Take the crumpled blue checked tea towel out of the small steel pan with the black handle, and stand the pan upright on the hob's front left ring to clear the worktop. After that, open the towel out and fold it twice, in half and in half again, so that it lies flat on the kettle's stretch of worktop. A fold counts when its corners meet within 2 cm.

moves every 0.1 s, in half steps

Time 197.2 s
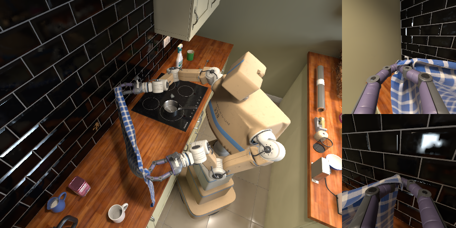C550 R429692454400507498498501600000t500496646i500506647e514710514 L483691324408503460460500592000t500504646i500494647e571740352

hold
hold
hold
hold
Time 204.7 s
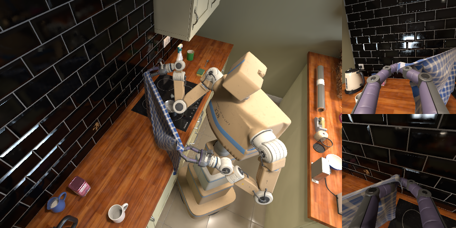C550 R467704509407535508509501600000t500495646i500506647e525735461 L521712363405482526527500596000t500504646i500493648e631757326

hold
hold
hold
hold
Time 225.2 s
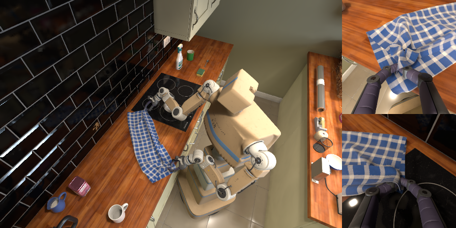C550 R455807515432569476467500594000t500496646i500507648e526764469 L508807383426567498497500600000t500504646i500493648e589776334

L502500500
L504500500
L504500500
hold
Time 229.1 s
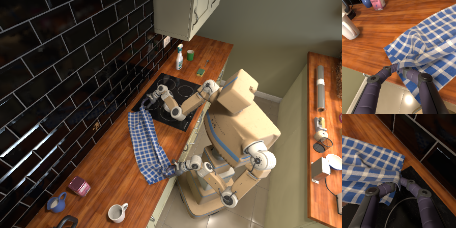C550 R450795513427565478456480587000t500495646i500507648e524761467 L500797368422562497513521597000t500504646i500493647e594776326

R474462489527480519500 L484468488469524510500
R474462489525482519500 L484470488469524510500
R474464489525482519500 L484472488471524510500
R472466487526482517500 L484472488471522508500e487482477
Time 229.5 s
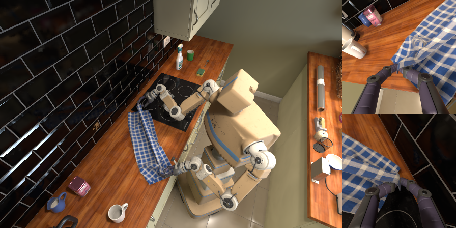C550 R443788511422559479449458575000t500495646i500507648e522758465 L495791366417556498526543587000t500504646i500494647e591772322

R472468487528482517500 L482472488469522508500e481478476
R470468488530484514500 L480472488467520506500e480478482
R470468488530484514500 L480474486466518504500
R470470488530486514500 L478474487466518504500
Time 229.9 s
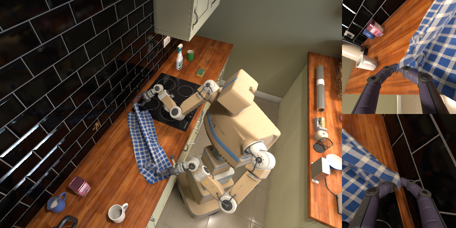C550 R437782509419556482446439558000t500495646i500507648e522759466 L491786363415552496535563569000t500504646i500494647e587767317

R468472488530486514500 L476476489467520506500
R468472486532484514500 L476476489467520506500
R468472486532484514500t500514494i500477488 L478478489466518504500
R468474484530486514500t500512494i500479489 L476476487466518504500
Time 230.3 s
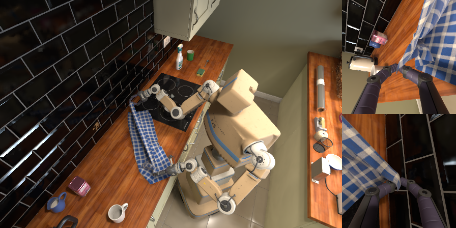C550 R429776506416552486447423535000t500495646i500507648e524762468 L485781361412548496541579546000t500504646i500493647e583762314

R468474486530486514500 L476476487466518504500
R468472486532486514500 L476476487466518504500
R468472486532486514500 L476476489467520506500e480466486
R470474486530484514500 L476476487467520506500e480464484
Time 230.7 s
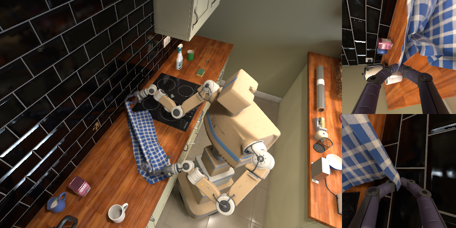C550 R421771503412547488452413511000t500495646i500507648e525764473 L479777359410543497542589519000t500504646i500493648e579756312

R472474487528486513500 L478478487470518504500
R479478491522490511500 L487484490476512503500
R487484494515492508500 L491486493484508502500
R496490497 L498490496492504501500
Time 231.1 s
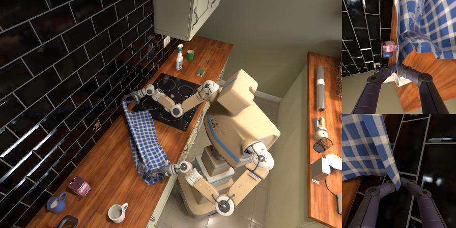C550 R417768502410543488457410495000t500495646i500507648e524764477 L475774357409541498541591502000t500504646i500493648e577751310

R502494500502498502500
R504496500
hold
hold
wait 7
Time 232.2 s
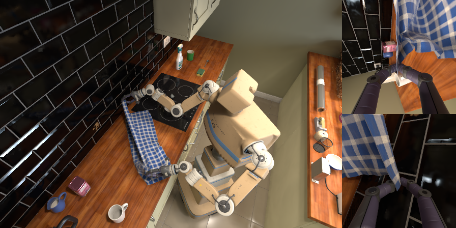C550 R416768502410542488458409495000t500495646i500507648e524764477 L475774357409541498541591502000t500504646i500493648e577751310

R510516503501500496500 L516516502500500496500
R521536505503500490500 L531536504499500492500
R538544511502500488500 L545540509501502490500
R548538514503500490500 L550534512501500490500
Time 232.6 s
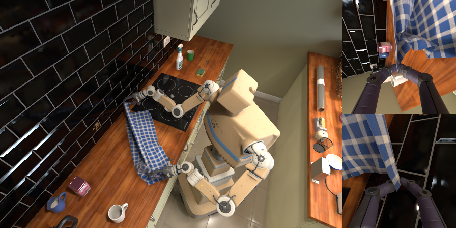C550 R420775503413548488453412494000t500495646i500507648e526766478 L480780358411545498545589501000t500504646i500493648e579754309

R554534515503498490500 L554530515501500488500e516514498
R557534517501498490500 L557530517501500488500
R557532517501498490500t500515493i500475487 L555528517501500490500
R554532515501498490500t500517491i500472484 L551528518501500490500
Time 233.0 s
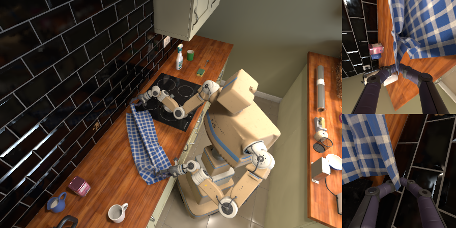C550 R431783507417554488447416493000t500496646i500507648e530769475 L492787361415552498552585502000t500504646i500493648e583756309

R548532514503498490500t500519489i500469480 L544526517501500490500
R544532513503498490500t500521487i500466477 L540526515499500490500
R544532511501498490500t500520488i500467479 L538526515499500490500
R544532511501498490500t500514493i500475486 L538528515501500490500
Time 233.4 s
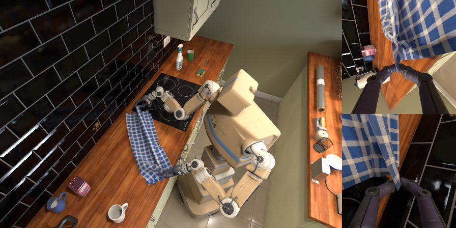C550 R441791509421560488441420491000t500496645i500507648e531770473 L500793365419559498559581501000t500504645i500493648e586760310

R542532511501498490500t500511495i500479489 L536528516501500492500
R540530511501498492500 L534528516501500492500
R533526510501498494500 L528524513501500494500
R529522508501500494500 L526524515501500494500
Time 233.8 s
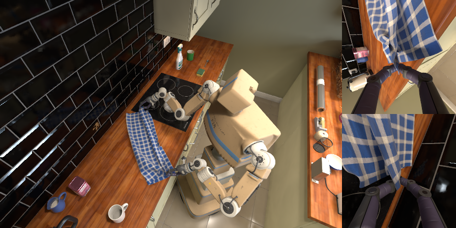C550 R448798511424564487437423490000t500496646i500507648e532770472 L507799368423563498563578502000t500504645i500493648e587762311

R527520507 L524522513499500494500
R527518507501500496500 L524522515499500494500
R525516505501500496500 L522522513500500496500
R523516505 L520520514501500496500
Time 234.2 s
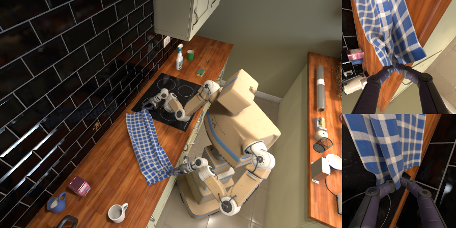C550 R453803513426567488434425489000t500496646i500507648e533771471 L511804371425566498566575502000t500504645i500493648e586762312

R516508502500500498500 L513512508
hold
hold
hold
hold
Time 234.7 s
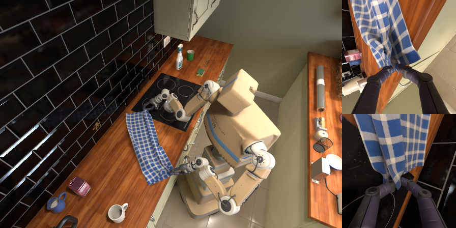C550 R455804513427567488434426489000t500496646i500507648e533771471 L512806372426567499567574502000t500504645i500493648e586762312

R490476497500500502500 L498488496500500502500
R475454491499500506500 L491480493
R464438486499500506500 L487474492499500504500
R460432485499500508500 L483470490
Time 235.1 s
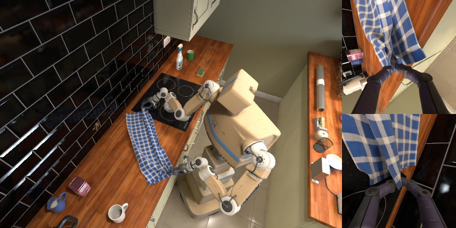C550 R450797512425565487436424490000t500496646i500507648e531769471 L510803371425566498566575502000t500504645i500493648e587763312

R456432485499500508500 L481468490500500504500
R454434484499500510500 L481470490500500504500
R449436480499502510500 L474466489499500506500
R443438477498502512500 L468466486499500508500
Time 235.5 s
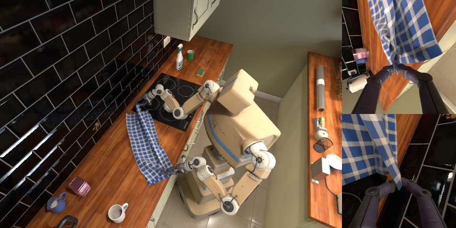C550 R439784508421560487440420490000t500496646i500507648e528767473 L505796369423564498564577502000t500504645i500493648e588766315

R441440475498504514500t500513494i500477488 L466466486501500508500
R441442475498504514500t500516492i500473485 L466466486501500508500
R440448473498502514500t500518490i500470482 L468468486499500506500
R441454475498502514500t500520488i500467479 L466470484499500508500e482488502
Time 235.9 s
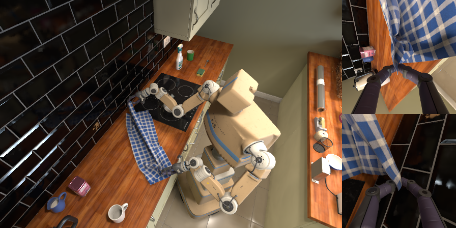C550 R426773503416553488447415493000t500496646i500507648e526766478 L497790366420560498560580501000t500504645i500493648e587766316

R443472477500504514500t500522487i500464476 L466476486501500508500e479482496
R447490478499504512500t500524485i500461473 L468482484501500508500
R470516488 L483494490
R498532498500502502500 L501504496
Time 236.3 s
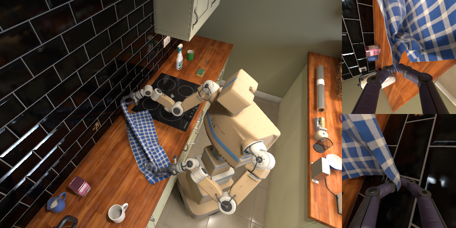C550 R415771500412547489453412494000t500496646i500507648e525765482 L490787364417556499556583502000t500504645i500493648e584763315

R525538509500500498500t500522487i500464476 L520510502
R544536515501498494500t500516491i500472484 L533514506500502500500
R557530519501498492500t500512494i500479489 L537518507
R561530521501496490500 L539520509500504500500
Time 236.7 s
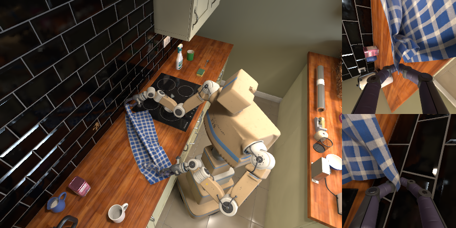C550 R422779502414551489450414494000t500496646i500507648e530770481 L496790365418557499557582501000t500504645i500493648e586762312

R561528523501496490500t500514492i500475486 L537520509500504500500
R561530523501496490500t500517491i500472483 L538520511500504498500
R557530519501498490500t500519489i500469480 L538520511
R553530518503498490500t500521488i500466478 L536520512500504498500
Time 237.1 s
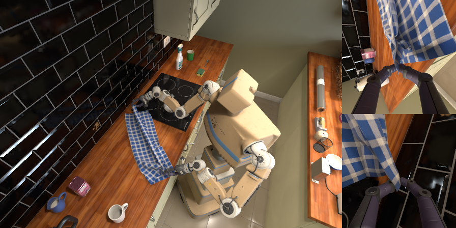C550 R434787507418556488444417492000t500496646i500507648e532772479 L503795367418557501557582500000t500504645i500493648e586759309

R550532516503498490500t500523486i500463474e504502487 L534522514500504498500
R548534514501498490500t500524485i500461473 L532522516500504498500
R546534514501498490500t500522487i500464476 L532522516e480480498
R546534514503498490500t500521488i500466478 L530522514500504498500e478480503
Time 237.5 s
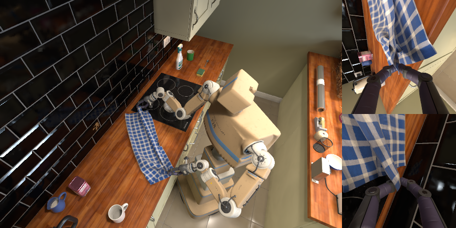C550 R444795510423562488439422491000t500496645i500507648e533772476 L509800370419558503558581498000t500504645i500493648e583756308

R538528511501498492500t500515492i500474485 L526520515500504500500e479484507
R531522508t500511495i500479489 L524520513500504502500
R529520508501500496500 L522522513500504502500
R527520509501500496500 L520522514500504502500
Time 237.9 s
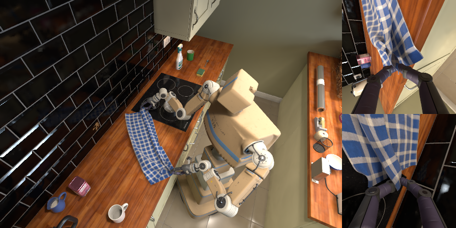C550 R450801512425565488436424490000t500496646i500507648e535773475 L513804373419558506558581496000t500504645i500493648e578753310

R527520507501500496500 L520522514500506502500
R525516507 L518518512
R519510504500500498500 L515512508
hold
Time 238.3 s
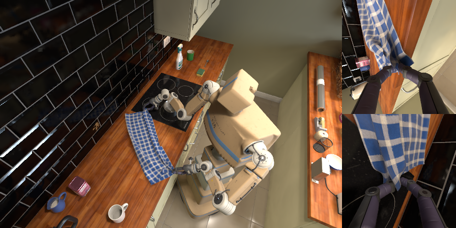C550 R455805514427567488434426489000t500496646i500507648e536774475 L516809376419557508557582495000t500504645i500493648e576754313

hold
hold
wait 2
R504494500 L506498499
hold
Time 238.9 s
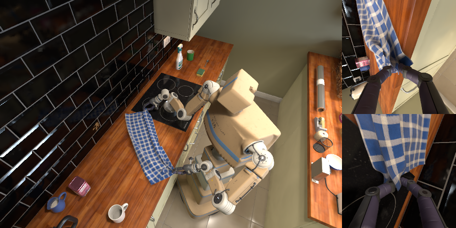C550 R455805514427567488434426490000t500496646i500507648e536774475 L516809376419558508557582495000t500504645i500493648e576754313

R504494500
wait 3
Rt500506496i500485492 Lt500484490i500529482
Rt500496499i500498496 Lt500500497i500508493
Rt500489500i500507498 Lt500511500i500493498
Rt500488501i500508499 Lt500512501i500490499
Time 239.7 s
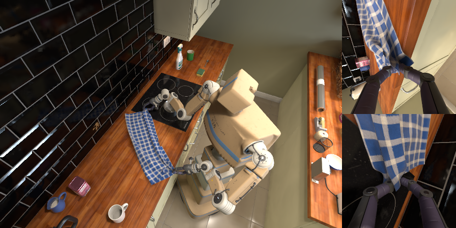C550 R455805513427567488434426490001t500492645i500509647e536774475 L516809376419558508557582495000t500507644i500492646e576754313

Rt500489501i500508500 Lt500512502i500490500
Rt500496501i500504501 Lt500505501i500494501
Ri500501500 Lt500501500i500498501
Lt500499500
Li500501500
Lt500499500
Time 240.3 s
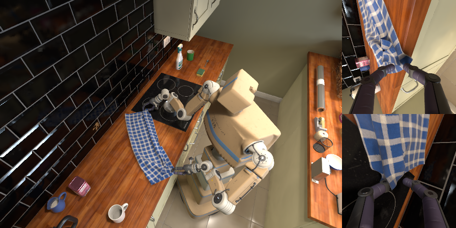C550 R455805513427567488434426490015t500484646i500516647e536774475 L516809376419558508557582495015t500516646i500484647e576754313

hold
hold
R507496509 L516498496
R510494519 L525500493e504504500
R511494525 L529500492e508512501
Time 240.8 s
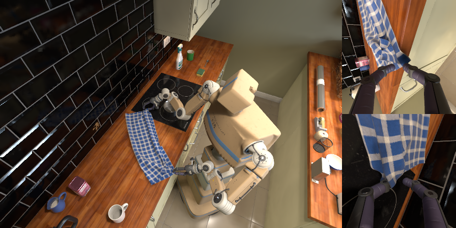C550 R456805516427567488434426490015t500484646i500516647e534773476 L519809375419558508557582495015t500516646i500484646e576754313

R511492525e479486509 L529500490e510516501
R511490523e474482503 L529500490e512516502
R508482519t500501500e472476501 L531500490e515518504
R506470517e464468498 L529496492500500502500e517522504
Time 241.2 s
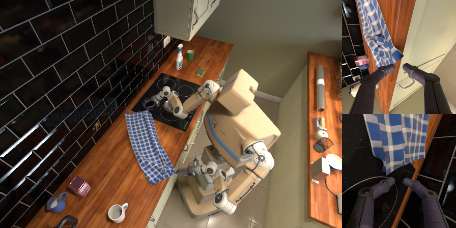C550 R457803521427567487434426490015t500484646i500516647e529769477 L525809373419558508558582495015t500516646i500484646e579757314

R506458517e457458495 L532496494e523526503
R506456517e459456495 L530496494e536532500
R506460513e471466495 L525496493e544534497
R505474507e486484498 L517496494e532524498
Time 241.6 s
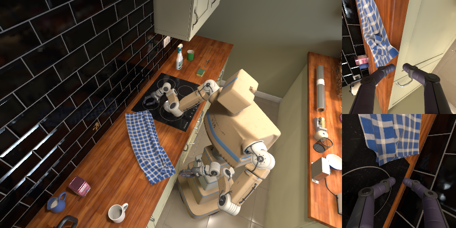C550 R457795524427567487434426490015t500484646i500516647e520759476 L530809372419558508557582495015t500516646i500484646e586764314

Le512508499
hold
hold
hold
hold
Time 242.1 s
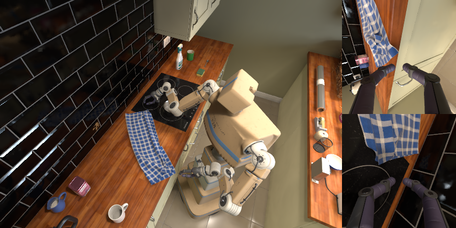C550 R457795524427567488434426490015t500484646i500516647e520759476 L530809372418557508557582495015t500516646i500484646e588765314

Le522510495
Le544522495
Le554528495
Le554526499
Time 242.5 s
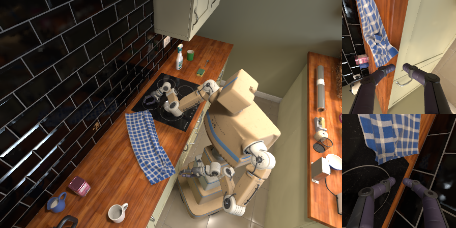C550 R457795524427567488434426490015t500484646i500516647e520759476 L530809372418557508557582495015t500516646i500484646e595769313

L504496500t500504500i500496500e551522502
L493480505500506496500t500505500e519500490
L481462510497514490500t500504500e482468466
L476458515497516490500e471454457
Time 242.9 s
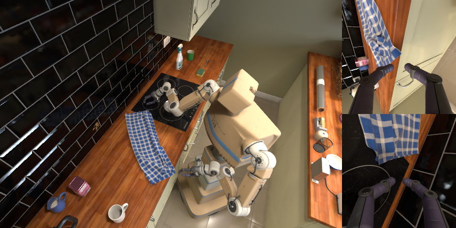C550 R458795524427567488434426490015t500484646i500516647e520759476 L528806373421560511559580492023t500520646i500481646e599769311

L479470513497512490500e483458460
L484478518499510492500
L490482513499510494500
L492484513499510494500
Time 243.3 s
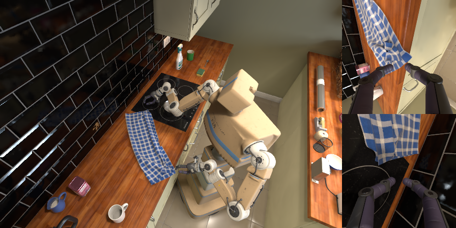C550 R457795524427567488434426489015t500484646i500516647e520759476 L523801376425564516563577485023t500521646i500480646e597765307

L489488509499510492500e507538543
L477494511497512488500e474534564
L464500517494516485500e438516570
L451500526494520483500e416494567
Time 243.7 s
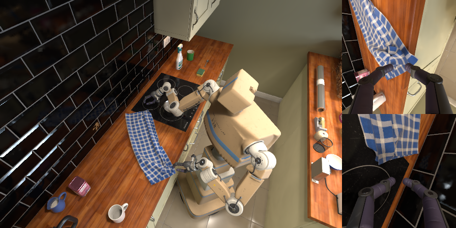C550 R457795524427567488434426490015t500484646i500516647e520759476 L517799379431569520566572479023t500521646i500480646e593771317

L442498533494522481500
L438498538494524481500
L446502535494522483500
L459508527496518486500
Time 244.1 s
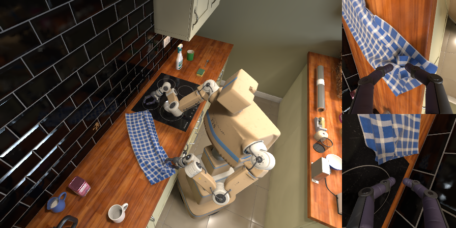C550 R457795524427567488434426490015t500484646i500516647e520759476 L505800387444579527570562465024t500521646i500480646e576764328

L480518515497510492500
L495524505
L502518498
hold
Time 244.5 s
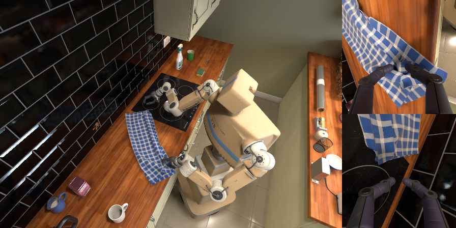C550 R457795524427567488434426489015t500484646i500516647e519758476 L502804389449581528571559461024t500521646i500480646e574763330

hold
hold
hold
hold
L502496500
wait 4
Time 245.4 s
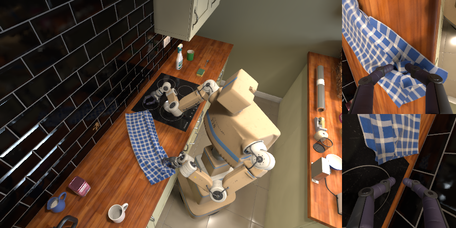C550 R457795524427567488434426490015t500484646i500516647e520759476 L502804389448581528571559461024t500521646i500480646e574763330

L498502500t500495500i500505500
L494506503
L498506500t500495500
L506502497t500495500i500505500
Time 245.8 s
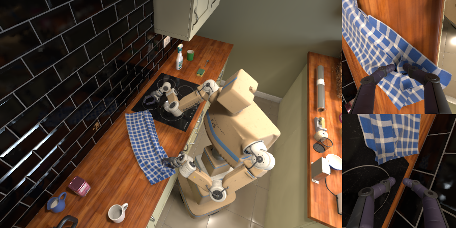C550 R457795524427567488434426490015t500484646i500516647e520759476 L501806389448581528571559461014t500515646i500485647e574763331

L509502495t500495500i500505500
L510502497t500495500i500505500
L510502497t500495500i500505500
L508502497t500495500i500505500
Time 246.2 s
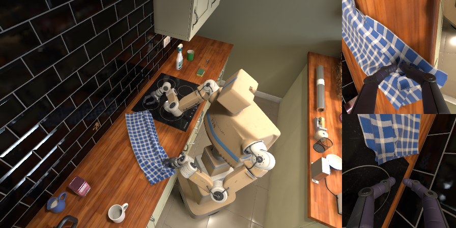C550 R457795524427567488434426490015t500484646i500516647e520759476 L502807389448581528571559461002t500509646i500490647e575764330

L508500497t500495500i500505500
L506500497t500495500i500505500
Lt500495500i500506500
L504498498t500494500i500507500
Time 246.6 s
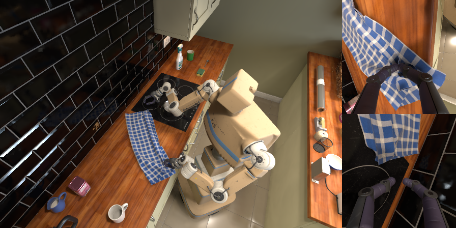C550 R457795524427567488434426490015t500484646i500516647e520759476 L503807388448581528571559461000t500505647i500493648e576765330

Lt500498499i500504498
Lt500493497i500511495
Lt500489495i500518492
Lt500487494i500520490
L504496500t500487494
L510486501
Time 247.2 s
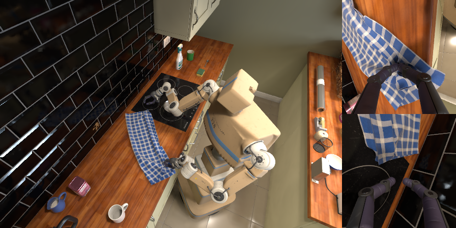C550 R457795524427567488434426490015t500484646i500516647e520759476 L503807388448581528571559461000t500504647i500493648e576765329

L518478502
L526478501
L531484502
L532494502
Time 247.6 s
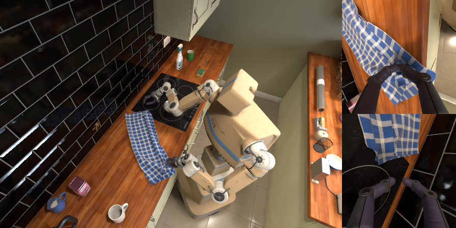C550 R457795524427567488434426490015t500484646i500516647e520759476 L508804389448581528571559461000t500504647i500493648e576765329

L531504502
L526514501
L522516501t500501499i500503498
L514510500
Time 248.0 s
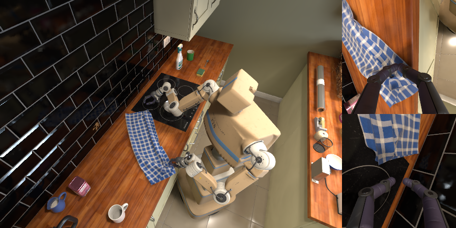C550 R457795524427567488434426490015t500484646i500516647e520759476 L513807389448581528571559461000t500505647i500492648e580768329

Lt500501499i500502498
Lt500498499i500505498
Lt500497498i500507497
Lt500496498
hold
Li500507497
L502496500498504502500t500498498i500505497
L504492498491514505500t500505500i500497499
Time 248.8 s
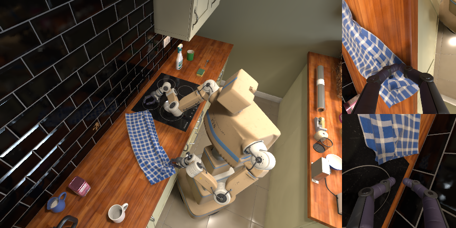C550 R457795524427567488434426490015t500484646i500516647e520759476 L513807389448581529570559460000t500506646i500493647e580768328

L503488496485522508500t500513500i500488499
L503484496483526510500t500515500i500486500
L503484496481530512500t500511500
L503482496479532513500e481470476
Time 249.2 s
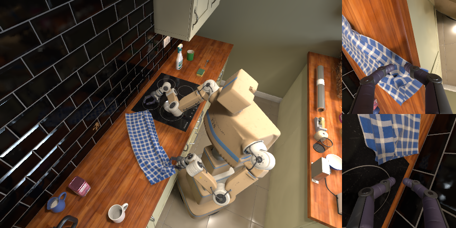C550 R457795524427567488434426490015t500484646i500516647e520759476 L513804389448580528557558441022t500520646i500482647e578765326

L505486493479532511500t500501500e477464475
L503486494479530511500e481470480
L501488494481530510500t500499500i500501500
L499490494481532512500i500501500
